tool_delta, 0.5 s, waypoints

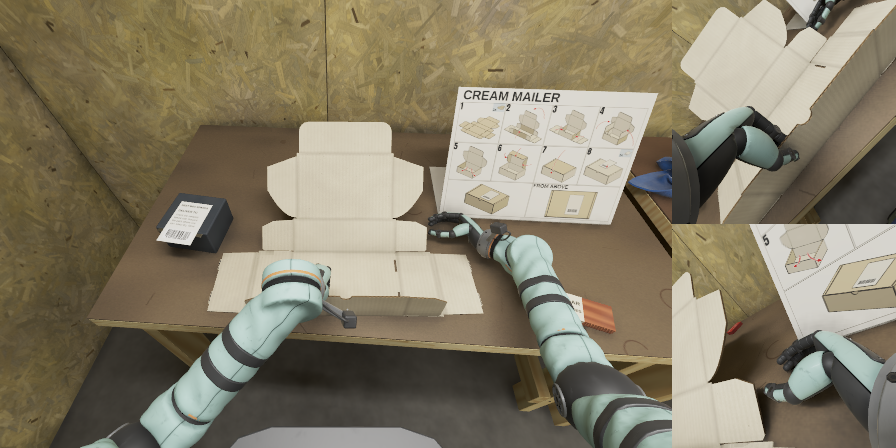R 232 589 476, -95 28 17, 23 20 95, 30, tips 13 18 104, 17 61 105, 3 61 105. L -28 555 269, 1 100 -9, -16 -8 -98, 0, tips 14 -31 104, 18 -41 105, 5 -40 102. Base. Head 0 45. Camera 1392, 0 77 63, 100 0 0

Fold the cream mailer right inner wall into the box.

R508495525504499501500t500500500i500500500m500500500 L499499507500499500500t503468482i497522487m500505497 B500500500
